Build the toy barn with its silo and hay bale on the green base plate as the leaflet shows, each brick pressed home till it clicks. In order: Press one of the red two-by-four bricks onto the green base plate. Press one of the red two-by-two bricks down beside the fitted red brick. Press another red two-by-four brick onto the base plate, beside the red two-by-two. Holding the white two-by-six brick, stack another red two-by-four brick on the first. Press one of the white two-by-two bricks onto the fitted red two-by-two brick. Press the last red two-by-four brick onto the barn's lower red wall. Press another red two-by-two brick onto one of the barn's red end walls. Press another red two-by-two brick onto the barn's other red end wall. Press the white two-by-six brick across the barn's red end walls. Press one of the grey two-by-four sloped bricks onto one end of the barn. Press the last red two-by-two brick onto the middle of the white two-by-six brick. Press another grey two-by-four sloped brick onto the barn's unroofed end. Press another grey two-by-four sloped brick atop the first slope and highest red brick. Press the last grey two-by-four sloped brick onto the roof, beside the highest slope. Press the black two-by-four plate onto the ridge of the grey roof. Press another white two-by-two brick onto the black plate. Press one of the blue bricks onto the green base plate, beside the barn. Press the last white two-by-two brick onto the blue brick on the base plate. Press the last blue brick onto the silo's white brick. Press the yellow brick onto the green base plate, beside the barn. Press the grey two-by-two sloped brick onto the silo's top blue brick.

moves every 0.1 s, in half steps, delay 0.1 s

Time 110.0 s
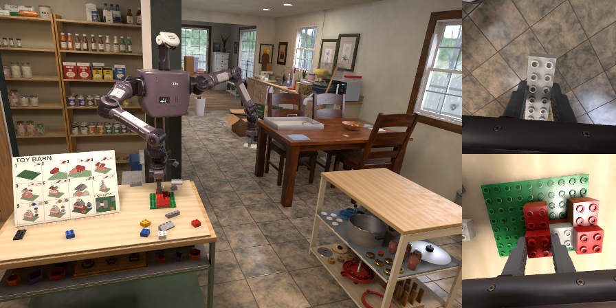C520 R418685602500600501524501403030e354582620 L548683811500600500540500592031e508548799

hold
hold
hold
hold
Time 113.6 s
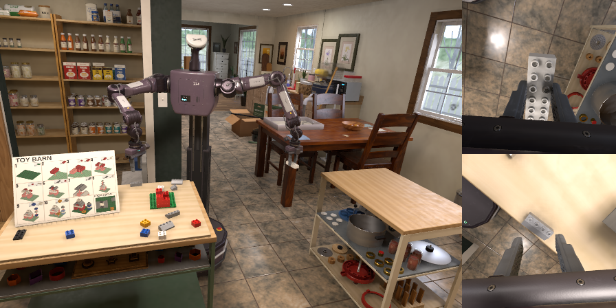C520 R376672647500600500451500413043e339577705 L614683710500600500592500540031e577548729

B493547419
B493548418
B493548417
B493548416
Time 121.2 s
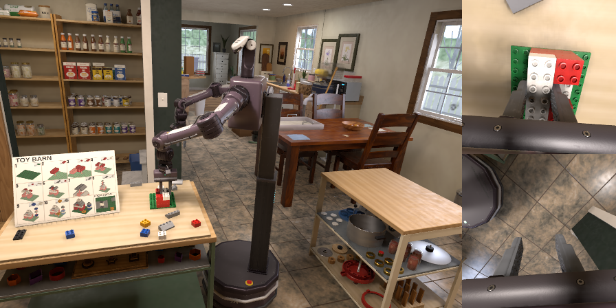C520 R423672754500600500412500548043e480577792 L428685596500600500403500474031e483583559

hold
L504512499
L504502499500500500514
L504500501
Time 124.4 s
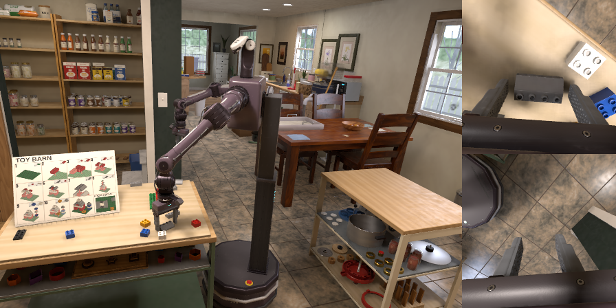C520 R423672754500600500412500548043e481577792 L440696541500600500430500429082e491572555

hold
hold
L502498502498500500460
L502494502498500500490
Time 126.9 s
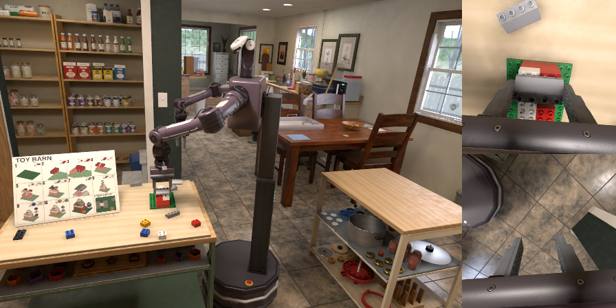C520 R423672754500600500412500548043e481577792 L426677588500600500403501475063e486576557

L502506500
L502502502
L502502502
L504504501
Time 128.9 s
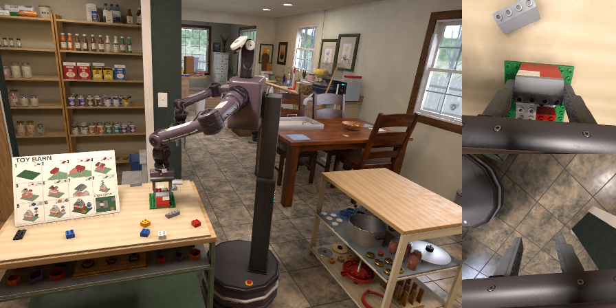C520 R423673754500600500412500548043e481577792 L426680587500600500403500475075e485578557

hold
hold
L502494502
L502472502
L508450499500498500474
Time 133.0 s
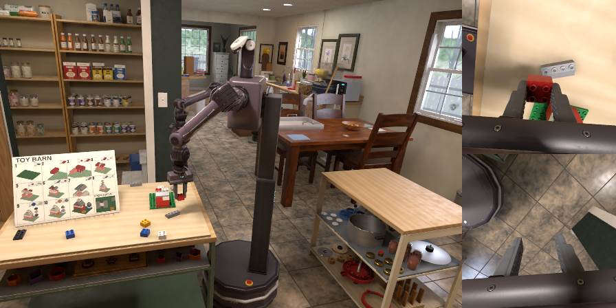C520 R423673754500600500412500548043e481577792 L445674577500600500409500459031e497557554

L427474583500520500500
L432486578500518500500
L452508554500512500500
L476526528500506500500
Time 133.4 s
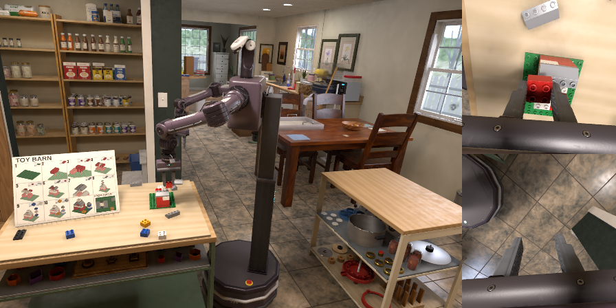C520 R423673754500600500412500548043e481577792 L429669595500600500404500472031e486575557

L496520511
L503506504
hold
L504498501
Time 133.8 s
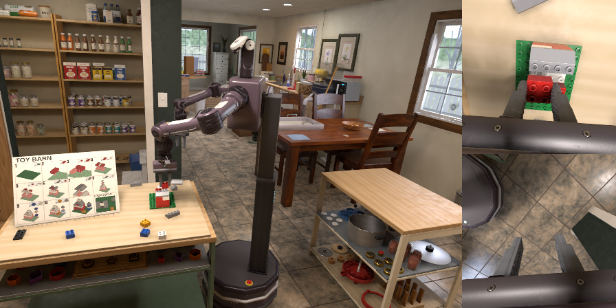C520 R423672754500600500412500548043e481577792 L428673597500600500403500474031e485578558

L502500502
L502510502498502500500
L502518500
L504518497
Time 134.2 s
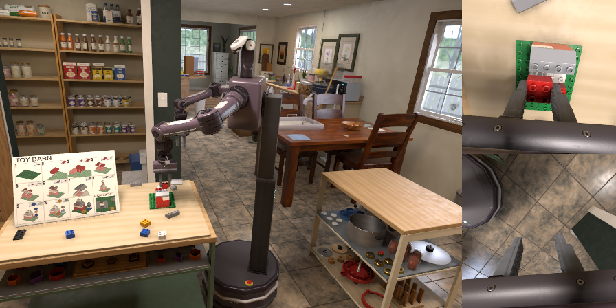C520 R423673754500600500412500548043e481577792 L428675597500600500403500475031e484579558

L504514497
L504508499
L502506502
L502504502
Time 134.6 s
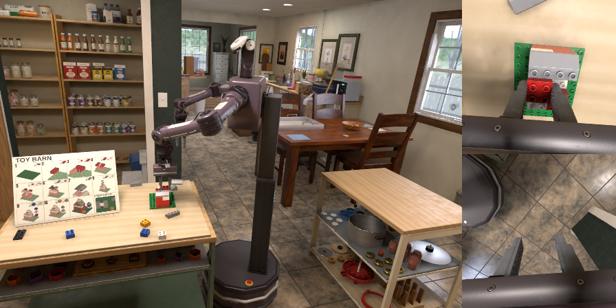C520 R423672754500600500412500548043e481577792 L428678596500600499403500475031e484580558

L502502502
L502502502
L502504502
L502508502
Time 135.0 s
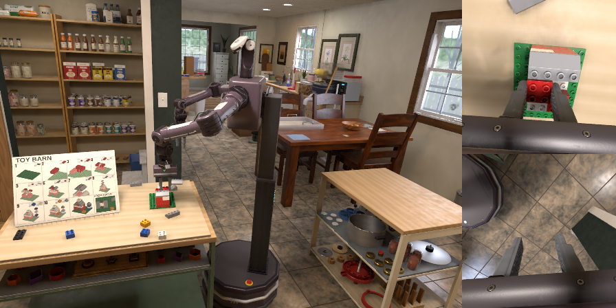C520 R423672754500600500412500548043e481577792 L428679596500600499403500475031e484580558

L502514502
L502516502
L502514502
L502516502
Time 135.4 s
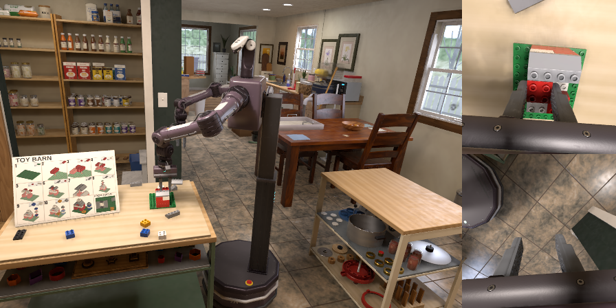C520 R423672754500600500412500548043e481577792 L428680596500600499403500475031e484581559

hold
hold
L502508500
L502502500502500500514
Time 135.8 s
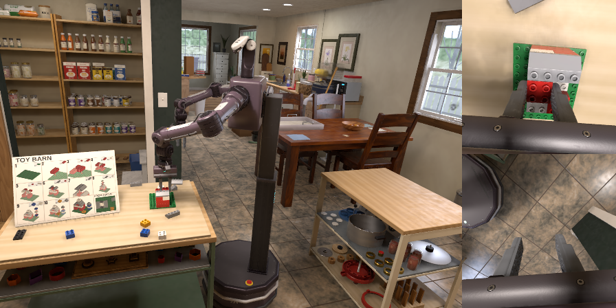C520 R423673754500600500412500548043e481577792 L428680596500600499403500475031e483581559

L502500502
hold
L504500501
hold
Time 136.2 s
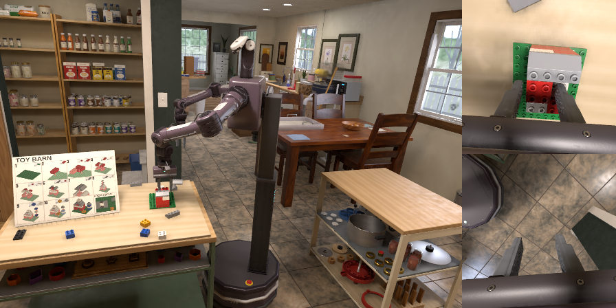C520 R423673754500600500412500548043e481577792 L427680597500600500403500474045e484581558

hold
L504492501
L502472502
L503448495498498500537
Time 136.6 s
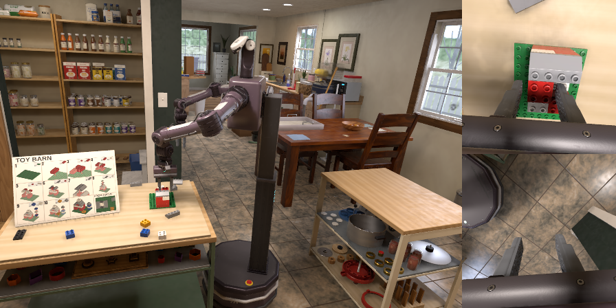C520 R423672754500600500412500548043e481577792 L428678597500600500403500475045e484579558

L517442467498484500500
L534452436500468500500
L545492416502458500500
L550534409502454500500
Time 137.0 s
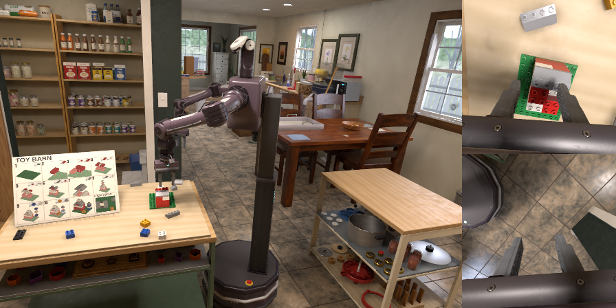C520 R423672754500600500412500548043e481577792 L434670584500600500411500455064e492565554

L543566416500458500500
L531578432500466500500
L520570462500480500500
L510552486498492502500
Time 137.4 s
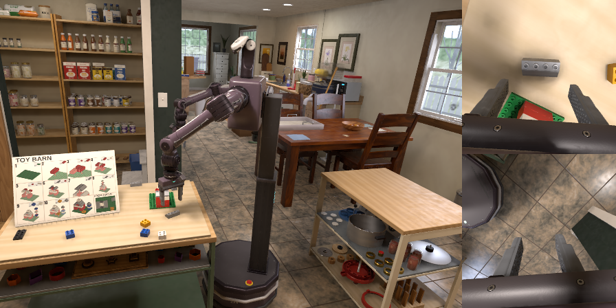C520 R423672754500600500412500548043e481577792 L441685569501600501425501434082e493564554

L506526497
hold
hold
L502498502
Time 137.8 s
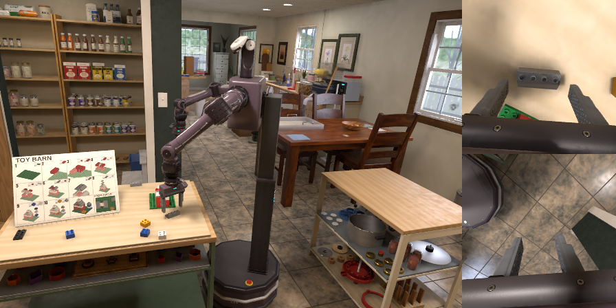C520 R423672754500600500412500548043e481577792 L441689569500600500426500433082e493566554

L502502502
L502516502
L504528501
L504528501
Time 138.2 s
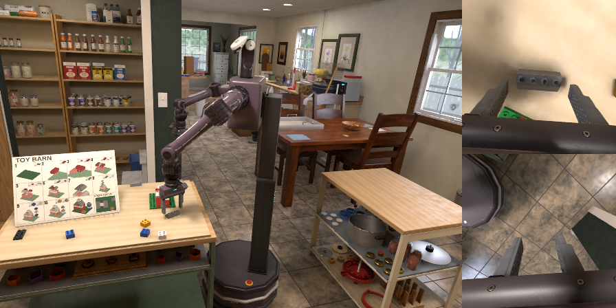C520 R423672754500600500412500548043e481577792 L441692569500600500426500433082e492568554

L504522501500500500460
L502512502500500500460
L502504502500500500460
L502498502
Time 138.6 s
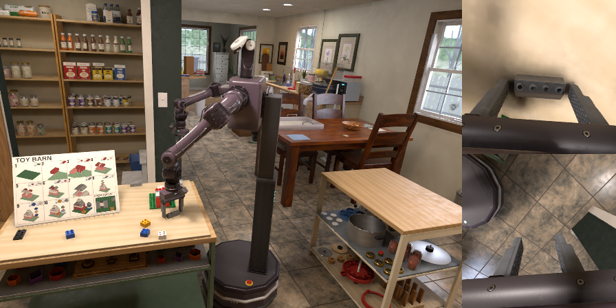C520 R423672754500600500412500548043e481577792 L441696569500600500426500433080e491571555

L502498502500500500460
L502498502500500500460
L502494502500500500490
L502474502500500500490
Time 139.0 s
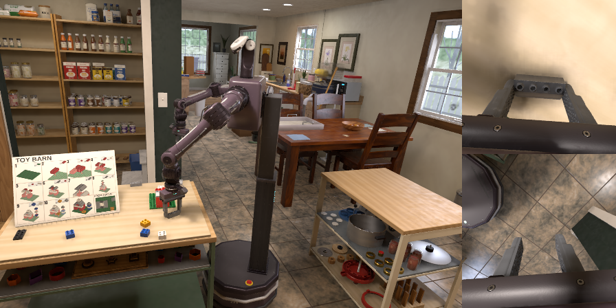C520 R423672754500600500412500548043e481577792 L441696569500600500426500433063e491571555

L500450502498502500490
L496424515500506500500
L487408531500512500500
L474414553500520500500
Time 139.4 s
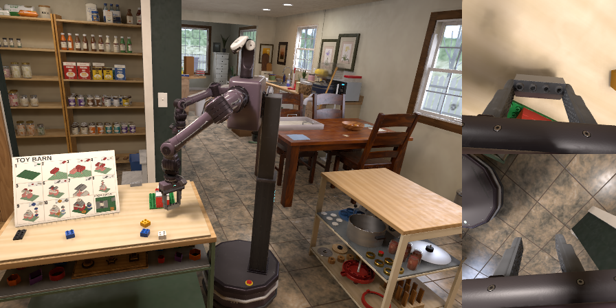C520 R423672754500600500412500548043e481577792 L439680572500600500423500437063e494562554

L462432575500528500500
L452452589500534498500
L449468596500536498500
L449486594500536500500e439582526
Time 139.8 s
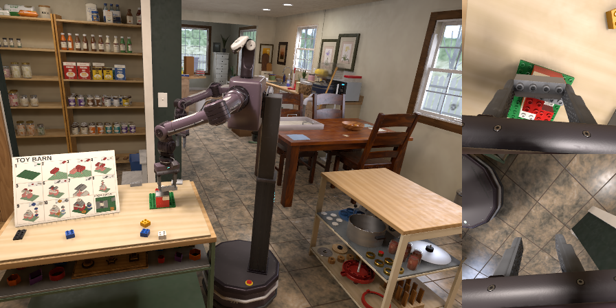C520 R423673754500600500412500548043e481577792 L429669590500600500409500457063e488572556

L453500587500532500500
L470514562500522500500
L489528530500510502500
L500520510500504502500
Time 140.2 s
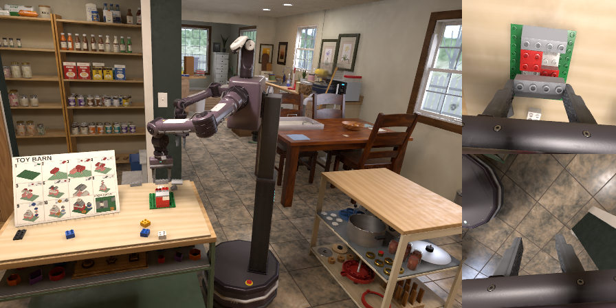C520 R423673754500600500412500548043e481577792 L421672604500600500404500474063e479584561

hold
hold
hold
L500510500
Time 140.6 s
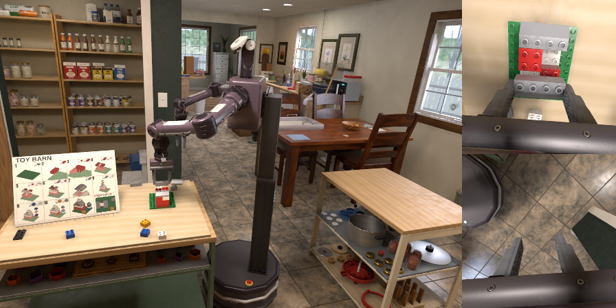C520 R423672754500600500412500548043e481577792 L422673604500600500403500474063e478584561

L500520500
L502520500
L504514497
L504510499
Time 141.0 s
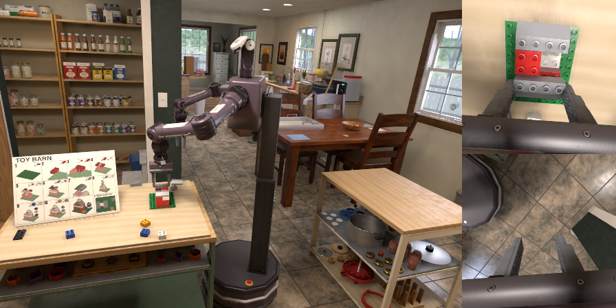C520 R423673754500600500412500548043e481577792 L421678603500600500403500474063e478585562

L504506501
L502504502
L502502500
L502502502
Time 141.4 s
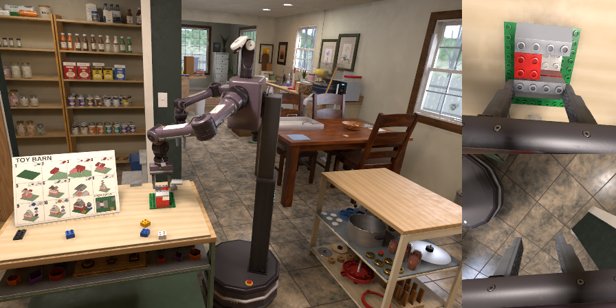C520 R423672754500600500412500548043e481577792 L421679603500600500403500474063e478586562

L502504502
L502510502
L502516502
L502522502
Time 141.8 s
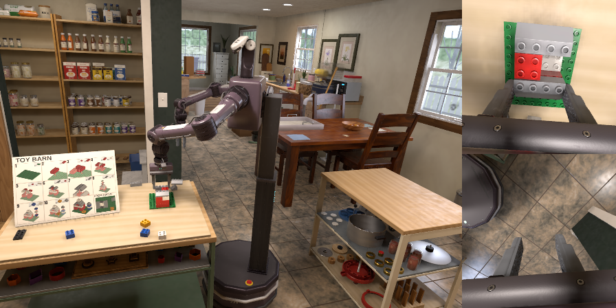C520 R423672754500600500412500548043e481577792 L421679603500600500403500474063e478586562

L502528502500500500500
L502524502
hold
hold
